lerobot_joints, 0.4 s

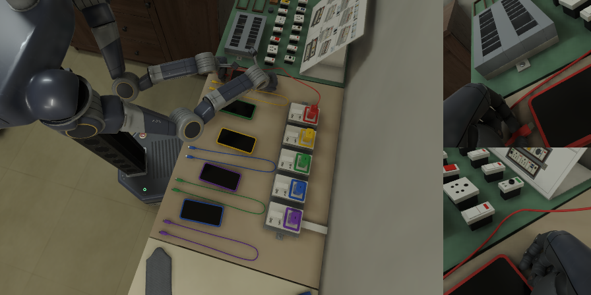R joints -10 52 -34 35 38 -49 26, 630 85 4, -21 40 -89, 97 15 -17, 21, tips 17 22 106, 17 72 107, 6 43 74, -10 40 66, -22 39 59. L joints 103 -36 -98 86 -67 -72 74, 476 155 -5, 13 -7 -99, -33 -94 2, 1, tips 22 -34 106, 19 -55 108, 7 -46 63, -11 -43 56, -23 -42 51. Torso joints 577. Base. Camera 395 -549 920, 2 36 -93, 99 -15 -4
{"right_j1.pos": -10.2, "right_j2.pos": 52.5, "right_j3.pos": -34.4, "right_j4.pos": 34.8, "right_j5.pos": 38.5, "right_j6.pos": -48.6, "right_j7.pos": 25.9, "right_grip.pos": 22, "right_thumb_x.pos": 16.6, "right_thumb_y.pos": 21.9, "right_thumb_z.pos": 106.1, "right_index_x.pos": 16.8, "right_index_y.pos": 72.0, "right_index_z.pos": 107.4, "right_middle_x.pos": 5.9, "right_middle_y.pos": 43.5, "right_middle_z.pos": 74.0, "right_ring_x.pos": -9.8, "right_ring_y.pos": 40.4, "right_ring_z.pos": 66.0, "right_little_x.pos": -21.7, "right_little_y.pos": 39.5, "right_little_z.pos": 59.2, "left_j1.pos": 102.8, "left_j2.pos": -36.3, "left_j3.pos": -98.4, "left_j4.pos": 86.3, "left_j5.pos": -67.1, "left_j6.pos": -72.0, "left_j7.pos": 74.0, "left_grip.pos": 1, "left_thumb_x.pos": 21.6, "left_thumb_y.pos": -33.9, "left_thumb_z.pos": 106.2, "left_index_x.pos": 18.8, "left_index_y.pos": -54.9, "left_index_z.pos": 107.5, "left_middle_x.pos": 6.7, "left_middle_y.pos": -45.5, "left_middle_z.pos": 62.7, "left_ring_x.pos": -10.6, "left_ring_y.pos": -43.1, "left_ring_z.pos": 55.9, "left_little_x.pos": -22.5, "left_little_y.pos": -42.4, "left_little_z.pos": 50.9, "t1.pos": 577.3, "forward.pos": 0.0, "left.pos": 0.0, "turn_left.pos": 0.0}

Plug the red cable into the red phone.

{"right_j1.pos": -10.4, "right_j2.pos": 51.7, "right_j3.pos": -34.5, "right_j4.pos": 33.8, "right_j5.pos": 38.5, "right_j6.pos": -47.5, "right_j7.pos": 25.1, "right_grip.pos": 25, "right_thumb_x.pos": 10.8, "right_thumb_y.pos": 18.2, "right_thumb_z.pos": 110.1, "right_index_x.pos": 16.8, "right_index_y.pos": 72.0, "right_index_z.pos": 107.3, "right_middle_x.pos": 5.8, "right_middle_y.pos": 43.7, "right_middle_z.pos": 73.2, "right_ring_x.pos": -9.8, "right_ring_y.pos": 40.4, "right_ring_z.pos": 65.6, "right_little_x.pos": -21.3, "right_little_y.pos": 39.7, "right_little_z.pos": 58.5, "left_j1.pos": 96.0, "left_j2.pos": -30.0, "left_j3.pos": -94.2, "left_j4.pos": 92.5, "left_j5.pos": -56.1, "left_j6.pos": -66.2, "left_j7.pos": 63.9, "left_grip.pos": 0, "left_thumb_x.pos": 21.5, "left_thumb_y.pos": -48.9, "left_thumb_z.pos": 98.2, "left_index_x.pos": 21.8, "left_index_y.pos": -40.9, "left_index_z.pos": 98.5, "left_middle_x.pos": 6.7, "left_middle_y.pos": -45.5, "left_middle_z.pos": 62.8, "left_ring_x.pos": -10.1, "left_ring_y.pos": -43.6, "left_ring_z.pos": 55.2, "left_little_x.pos": -21.5, "left_little_y.pos": -42.0, "left_little_z.pos": 50.4, "t1.pos": 576.7, "forward.pos": 0.0, "left.pos": 0.0, "turn_left.pos": 0.0}
